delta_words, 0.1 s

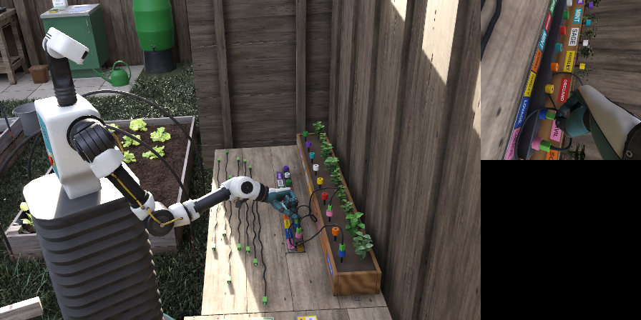R 139 984 1420, 64 63 -44, 58 -2 82, 0, tips 11 39 124, 16 54 126, 7 45 63, -11 43 56, -22 42 51. Base. Camera 1066, -3 47 88, 100 6 0

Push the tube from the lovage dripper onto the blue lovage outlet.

R down 1 near 2 tipleft 1 open 1t506520492i505476489m500500500r500499500l500500500 B500500500
